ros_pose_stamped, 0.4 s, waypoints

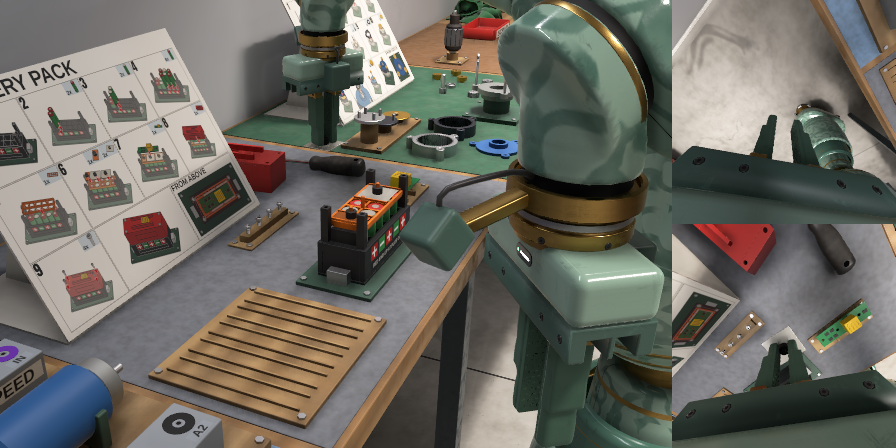R 468 -220 116, 0 0 -100, -85 -53 0, 12. L 365 485 176, 0 0 -100, 14 -99 0, 21. Base. Camera 509 838 467, -5 -90 -42, -100 6 0
right_pose: {position: {x: 0.4679, y: -0.2203, z: 0.1161}, orientation: {x: 0.876, y: -0.482, z: 0.001, w: 0.002}}
right_gripper: {position: 0.0125}
left_pose: {position: {x: 0.3647, y: 0.4853, z: 0.1756}, orientation: {x: 0.998, y: 0.069, z: 0.000, w: 0.001}}
left_gripper: {position: 0.0215}
base: {forward: 0.0000, left: 0.0000, turn_left: 0.000}

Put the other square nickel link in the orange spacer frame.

right_pose: {position: {x: 0.4584, y: -0.0808, z: 0.1293}, orientation: {x: 0.896, y: -0.444, z: -0.001, w: 0.000}}
right_gripper: {position: 0.0086}
left_pose: {position: {x: 0.3644, y: 0.4857, z: 0.1759}, orientation: {x: 0.998, y: 0.069, z: 0.000, w: 0.001}}
